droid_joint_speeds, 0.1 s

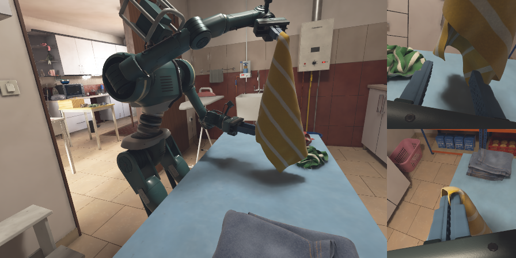R joints 119 -22 -103 31 -113 116 -86, 572 -25 1278, 40 -72 -56, -87 -49 0, 2. L joints 20 17 -60 114 -40 -60 63, 486 -3 949, 96 -21 -17, -21 -98 0, 49. Torso joints 416. Base. Camera 579 -784 1172, -41 88 -25, 91 41 -8

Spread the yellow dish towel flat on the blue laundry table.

[0.00, 0.00, 0.00, 0.01, 0.00, 0.00, 0.00, 1.00, 0.07, -0.41, 0.08, -0.43, -0.29, -0.25, 0.08, 0.55, 0.000, 0.000, 0.000, 0.00]
